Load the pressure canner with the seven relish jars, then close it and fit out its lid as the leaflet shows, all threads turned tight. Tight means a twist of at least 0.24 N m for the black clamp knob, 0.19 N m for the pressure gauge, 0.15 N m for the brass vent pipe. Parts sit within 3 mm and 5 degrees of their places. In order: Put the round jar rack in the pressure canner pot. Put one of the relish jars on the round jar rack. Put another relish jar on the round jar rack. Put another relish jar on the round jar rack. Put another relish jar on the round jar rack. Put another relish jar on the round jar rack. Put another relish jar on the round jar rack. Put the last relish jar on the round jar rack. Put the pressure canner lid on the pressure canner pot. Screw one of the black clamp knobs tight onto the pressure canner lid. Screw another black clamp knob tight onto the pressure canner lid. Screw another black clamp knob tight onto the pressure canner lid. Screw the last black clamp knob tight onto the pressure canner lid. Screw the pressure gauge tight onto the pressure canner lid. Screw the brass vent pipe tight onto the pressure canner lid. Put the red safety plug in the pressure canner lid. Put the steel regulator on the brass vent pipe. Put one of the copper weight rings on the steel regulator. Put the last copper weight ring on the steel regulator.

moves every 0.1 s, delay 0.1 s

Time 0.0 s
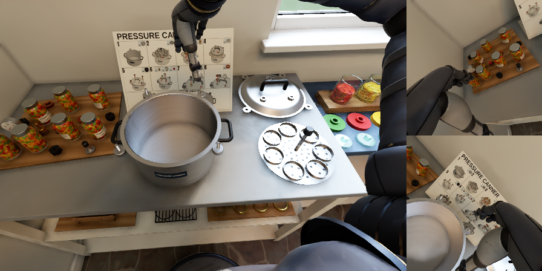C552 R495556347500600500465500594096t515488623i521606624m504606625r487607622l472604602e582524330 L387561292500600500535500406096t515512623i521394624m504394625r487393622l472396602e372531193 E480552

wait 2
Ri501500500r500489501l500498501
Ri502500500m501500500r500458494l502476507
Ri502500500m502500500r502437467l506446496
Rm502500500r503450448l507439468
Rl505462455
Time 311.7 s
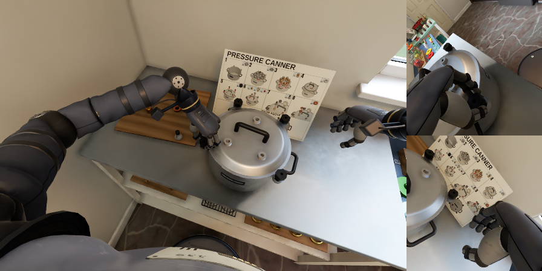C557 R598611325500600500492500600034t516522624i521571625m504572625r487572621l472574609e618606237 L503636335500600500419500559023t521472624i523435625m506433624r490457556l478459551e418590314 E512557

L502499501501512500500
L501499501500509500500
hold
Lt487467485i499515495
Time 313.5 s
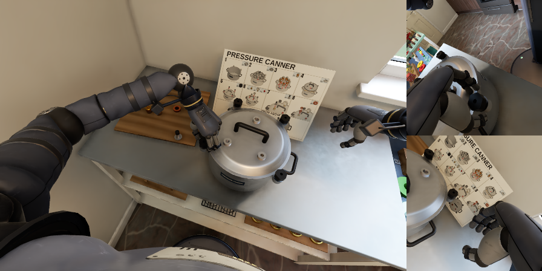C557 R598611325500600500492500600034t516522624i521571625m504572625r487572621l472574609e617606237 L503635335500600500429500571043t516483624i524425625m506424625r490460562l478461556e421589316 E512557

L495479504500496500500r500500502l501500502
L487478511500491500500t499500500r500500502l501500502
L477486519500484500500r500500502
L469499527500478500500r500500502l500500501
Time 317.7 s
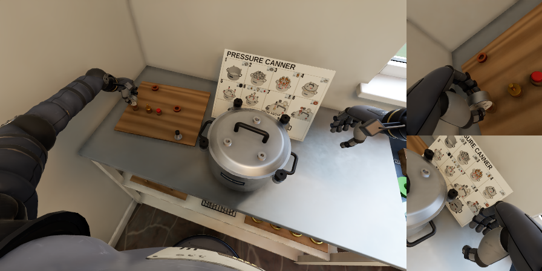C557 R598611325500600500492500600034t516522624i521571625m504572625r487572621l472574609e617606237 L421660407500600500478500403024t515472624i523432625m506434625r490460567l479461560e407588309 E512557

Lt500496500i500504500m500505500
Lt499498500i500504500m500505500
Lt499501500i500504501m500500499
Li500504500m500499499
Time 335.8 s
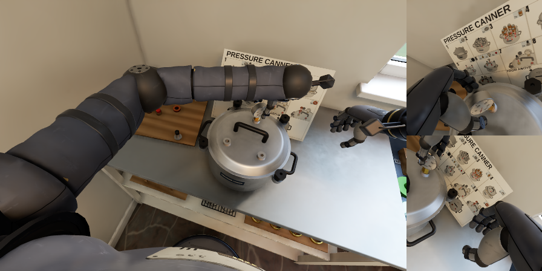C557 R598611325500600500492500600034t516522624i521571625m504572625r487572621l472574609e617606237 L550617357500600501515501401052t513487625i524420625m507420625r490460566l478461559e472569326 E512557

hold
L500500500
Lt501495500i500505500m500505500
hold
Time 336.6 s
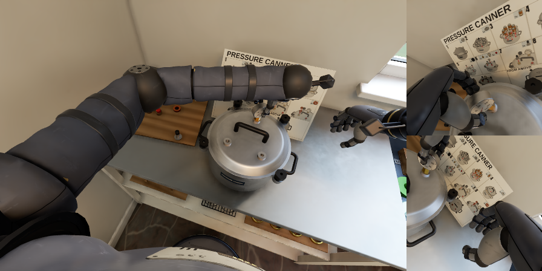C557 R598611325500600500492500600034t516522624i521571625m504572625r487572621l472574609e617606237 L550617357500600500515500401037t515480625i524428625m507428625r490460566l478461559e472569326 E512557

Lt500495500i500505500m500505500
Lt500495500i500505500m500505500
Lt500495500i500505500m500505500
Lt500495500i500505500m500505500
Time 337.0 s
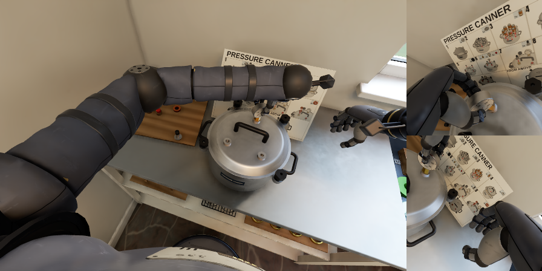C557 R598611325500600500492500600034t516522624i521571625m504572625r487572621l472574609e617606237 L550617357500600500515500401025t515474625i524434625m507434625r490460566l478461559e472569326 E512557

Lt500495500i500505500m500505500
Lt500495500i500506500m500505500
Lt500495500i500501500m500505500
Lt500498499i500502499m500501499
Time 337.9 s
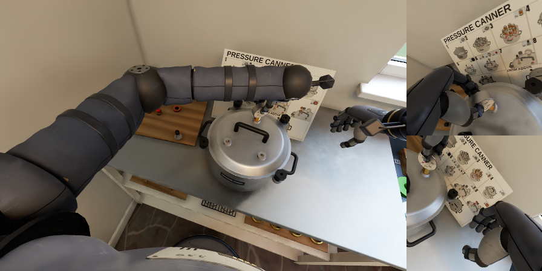C557 R598611325500600500492500600034t516522624i521571625m504572625r487572621l472574609e617606237 L550618357500600500515500401013t516468624i522439625m511440624r490460563l479461557e472569326 E512557

L500503500i498521491l500500498
L500505501500504500500r500500497l500499498
L499505501500511500500
L499504501499519500500t507459478i495519492m495521489r500499497l500499498e482496506
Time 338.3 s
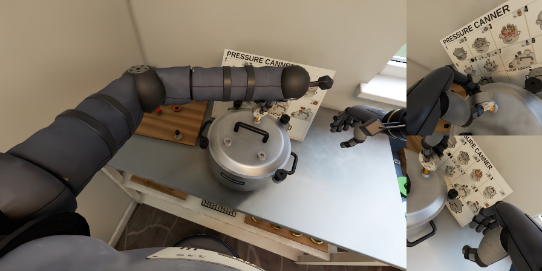C557 R598611325500600500492500600034t516522624i521571625m504572625r487572621l472574609e617606237 L550618358500600501511501401013t514468624i526440625m511439624r490460560l479460554e472570327 E512557

L499504501499524501500
L498505501500527501500
L497505501500529500500i497521491m502519490r499499498l500499498
L497504501499530500500
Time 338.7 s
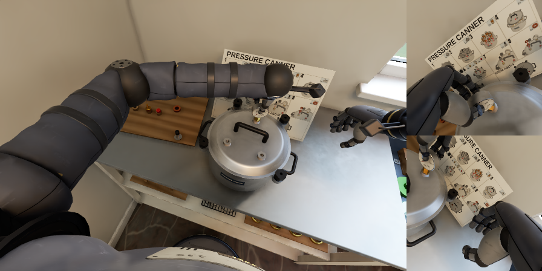C557 R598611325500600500492500600034t516522624i521571625m504572625r487572621l472574609e617606237 L550618358500600501471501404013t518468624i524439625m501442624r490459557l478459552e461568329 E512557

L498505502499529500500
L499505501500528500500t502459478m504517491r500498499e481496503
L499504501500527500500
L499504501500524500500
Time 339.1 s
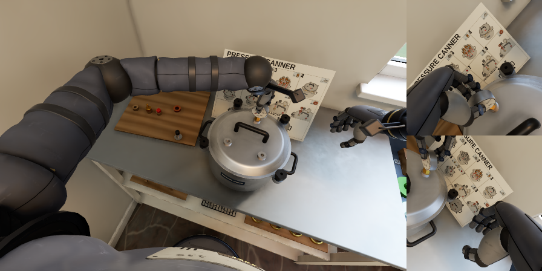C557 R598611325500600500492500600034t516522624i521571625m504572625r487572621l472574609e617606237 L549618358500600501439501421013t519468624i528439625m505441624r490457556l478458551e454567330 E512557

L500504501500521500500
L500504500500518500500
L499504500499515500500t499459478i492522490m497517491
L499504500499511500500
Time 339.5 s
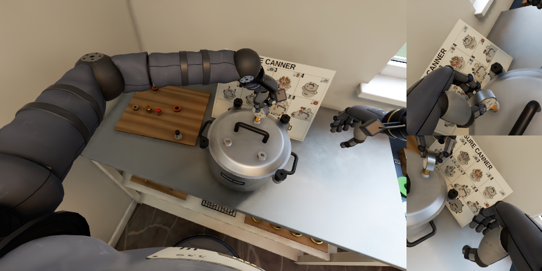C557 R598611325500600500492500600034t516522624i521571625m504572625r487572621l472574609e617606237 L549618359500600501419501441013t521468624i528439625m508441624r490457556l478458551e450566331 E512557

L499504500500507501500
L499504500500504501500
hold
Lt497459478i492524489
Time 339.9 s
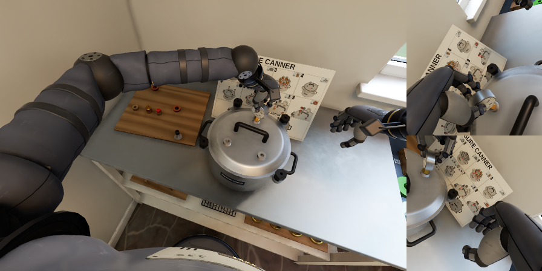C557 R598611325500600500492500600034t516522624i521571625m504572625r487572621l472574609e617606237 L549618359500600500414500448013t521468624i528438625m504442624r490457556l478458551e450566331 E512557

L498504500500501500500
hold
hold
Lt497477492i493512496m501509496
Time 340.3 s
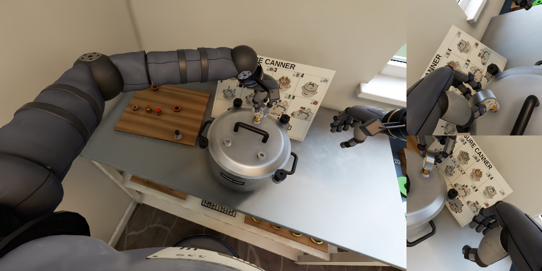C557 R598611325500600500492500600034t516522624i521571625m504572625r487572621l472574609e617606237 L549618359500600501414501448013t520469624i530439625m504442624r490457556l478458551e449566330 E512557

L499504500t500499500i499500500m500501500
Lt500501500i501499500m500499500
Lt500502500i503498500m499498500
Lt500503499i501497499m499497499
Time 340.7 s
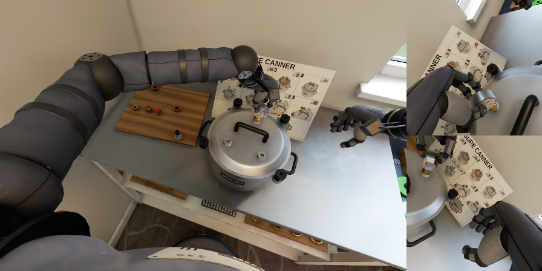C557 R598611325500600500492500600034t516522624i521571625m504572625r487572621l472574609e617606237 L549618359500600500414500449018t520471625i530437626m504440625r490457556l478458551e450566330 E512557

Lt499507499i500493499m500492500r500501502l500501501
L499500499t497514500i497484500m501483501r500504503l500500503
Lt496514500i498485500m502483501r500501505l500501503
Lt497509500i496491500r500501503l501502506
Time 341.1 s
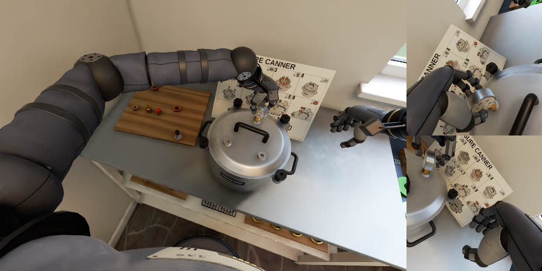C557 R598611325500600500492500600034t516522624i521571625m504572625r487572621l472574609e617606237 L549619359500600500414500449045t518483624i528422625m505424625r490460559l478459553e449566330 E512557

Lt498503500i496497500r500499505
Lm501499500l500500503
Lt499500500r500499503l500500502
Lr500500502
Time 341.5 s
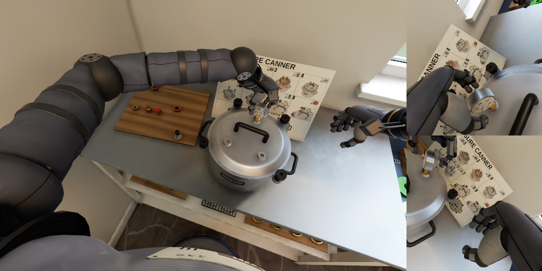C557 R598611325500600500492500600034t516522624i521571625m504572625r487572621l472574609e617606237 L549619358500600500414500449052t516487624i524419625m506420625r490459564l478460558e449566330 E512557

L501499499
L503499499r500501501
L504498499r500501501
L504498499
L504498499
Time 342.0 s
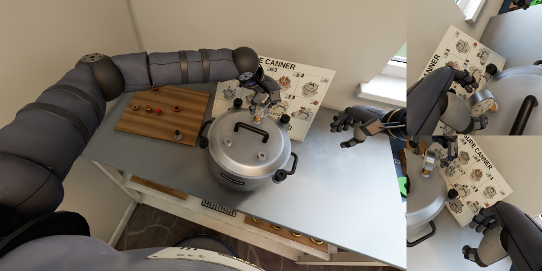C557 R598611325500600500492500600034t516522624i521571625m504572625r487572621l472574609e617606237 L550618358500600500414500449052t515486624i524419625m506420625r490459565l478461559e450566330 E512557

L504498499
L503498499
L500499504500494500500
L495500512500484500500
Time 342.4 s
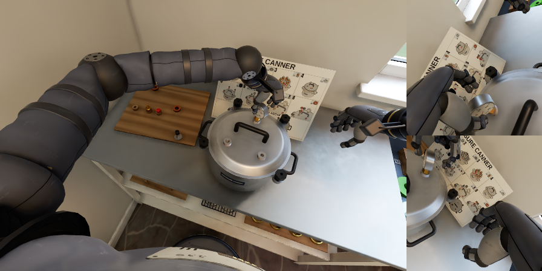C557 R598611325500600500492500600034t516522624i521571625m504572625r487572621l472574609e617606237 L552618358500600500414500448052t515486624i524419625m506420625r490460566l478461559e452566330 E512557

L492500518500476500500e503498500
L493500520500473500500e508497500
L497500520500473500500e513499499
L501501518500474500500e518501498
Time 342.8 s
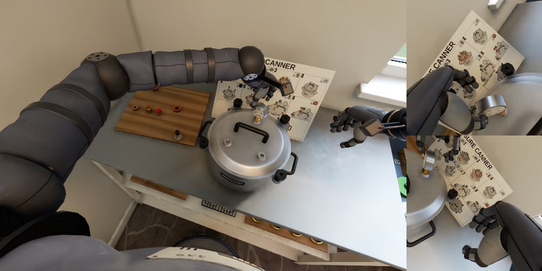C557 R598611325500600500492500600034t516522624i521571625m504572625r487572621l472574609e617606237 L549618365500600500437500422053t515488624i524419625m506420625r490460566l478461559e455565330 E512557

L505500515500474500500e524498498
L508500513501473500500t500491500e528499496
L510500510501473500500t502486500e530501494
L512500506501473500500t507481501e534499493
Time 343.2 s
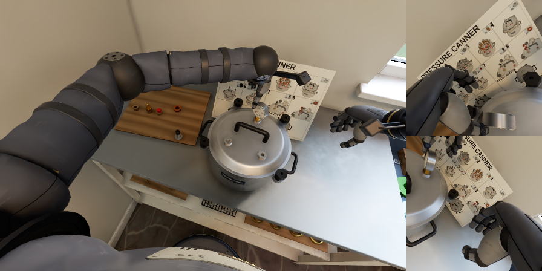C557 R598611326501600501492500600034t516522624i521571625m504572625r487572621l472574609e618606238 L551618371500600500471500404065t507500623i524419625m506420625r490460566l478461559e466565330 E512557

L514500502501472500500t512478501
L515501496500472500500t518477501
R505502501 L511500481500479500500t526475501
L501500462500489500500t526481500
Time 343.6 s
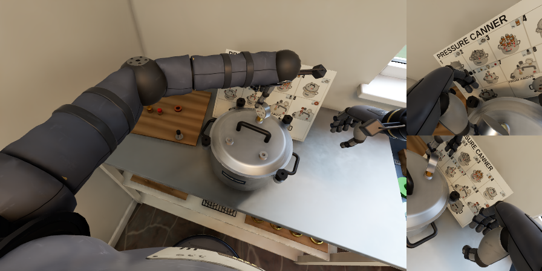C557 R598611325501600500492500600034t516522624i521571625m504572625r487572621l472574609e619606237 L553618369500600500509500400051t502486623i524419625m506420625r490460566l478461559e477566326 E512557

L494500460t521491499
L493499477t513498499
R497499500 L495499493t506503500
Lt494510502
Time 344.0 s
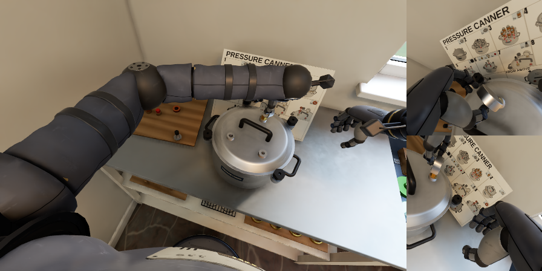C557 R598611325500600500492500600034t516522624i521571625m504572625r487572621l472574609e617606237 L550617358501600501514501401038t526472622i524419625m506420625r490460566l478461559e472568327 E511557

R500501502 L500501501t489512502
L501496501t489504501i500505500m500505500e501495501
L501485499e501490502
L500479499500503500500t497498500i500505500m500505500e499486504
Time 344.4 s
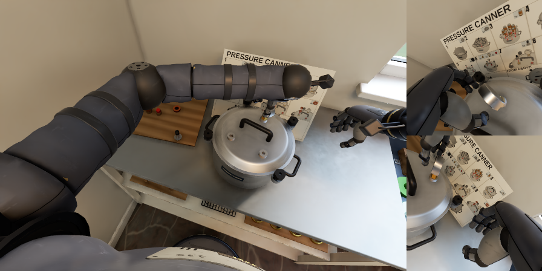C557 R598611325500600500492500600034t516522624i521571625m504572625r487572621l472574609e617606236 L550617357500600500514500401047t518483624i524420625m506421625r490460566l478461559e472567326 E512557

L500481499500508500500t499495500i499502500m500501500e495490504
R500499500 L501488501500515500500t501485497i499506499m500506498r500500498l501500498e489492505
L504495501500522500500t500501500i500501500m500501500r500500501l501500501
L505499502500529500500m500499501r500500501
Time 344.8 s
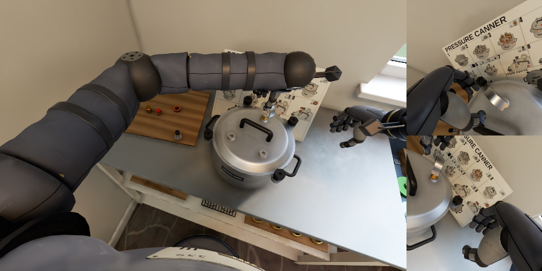C557 R598611325500600500492500600034t516522624i521571625m504572625r487572621l472574609e617606237 L550610357500600500503500400034t515475624i523426625m506426625r490460565l479461559e470563328 E512557

L505500501500536500500l500500501
L505500501500540500500
L506500501500541500500e477499503
L506500502499540499500e483496503
